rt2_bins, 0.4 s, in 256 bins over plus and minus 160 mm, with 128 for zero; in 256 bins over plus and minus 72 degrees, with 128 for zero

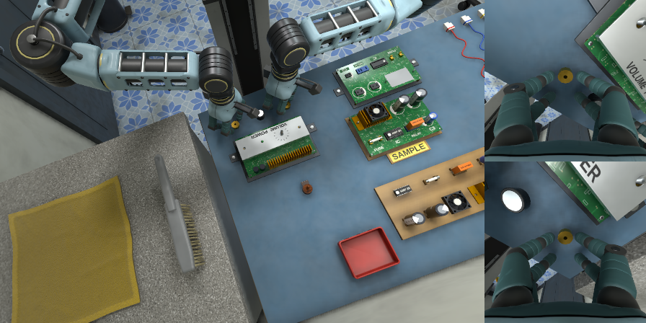R 369 -101 18, -5 -7 -100, 78 -63 0, 28, tips 18 -22 131, 19 22 131, -19 22 131, -19 -23 131. L 348 46 17, -5 -7 -100, 78 -63 0, 29, tips 18 23 131, 19 -22 131, -19 -23 131, -19 23 130. Base. Camera 731 -40 660, -35 -7 -93, 19 97 -14

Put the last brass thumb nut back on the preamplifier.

0 128 128 128 128 128 128 216 128 134 128 128 123 128 128 123 128 128 133 128 128 128 128 128 128 128 212 128 123 128 128 133 128 128 134 128 128 122 128 128 128 128
